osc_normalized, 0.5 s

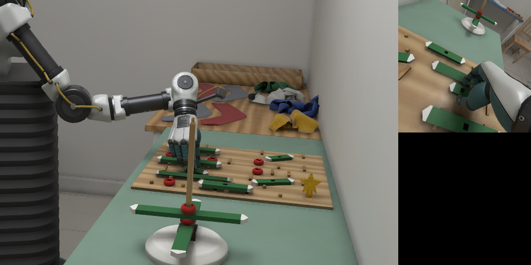R 530 -392 32, 22 -9 -97, -40 -92 0, 17, tips 15 24 124, 15 69 125, 6 43 74, -10 40 66, -21 39 59. Base. Camera 212 -1744 513, 22 94 -27, 97 -22 5

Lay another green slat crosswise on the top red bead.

[0.002, 0.001, 0.006, 0.000, 0.000, 0.000, 0.82, 0.006, 0.037, 0.000, 0.002, -0.027, 0.000, 0.000, 0.000, 0.000, 0.000, 0.000, 0.000, 0.000, 0.000, 0.000, 0.000, 0.000, 0.000]
